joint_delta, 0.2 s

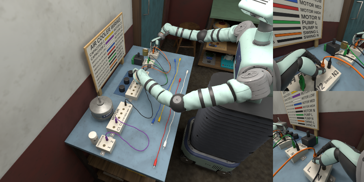R joints 55 41 -10 49 117 -83 12, 651 -273 824, -19 69 -70, 96 27 0, 0, tips 14 33 105, 13 53 106, 5 37 53. L joints 68 32 -50 61 107 -45 30, 657 19 821, -21 -69 -69, -96 27 1, 1, tips 15 -29 105, 14 -48 106, 6 -37 55. Torso joints 180. Base. Camera 361 841 1581, 25 -63 -74, -93 -36 -2

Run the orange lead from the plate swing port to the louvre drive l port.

R503501500500502496505507t499491500i500501500m499499506 L503505497511495500513507t498505499i499494499m499499505 B500500500
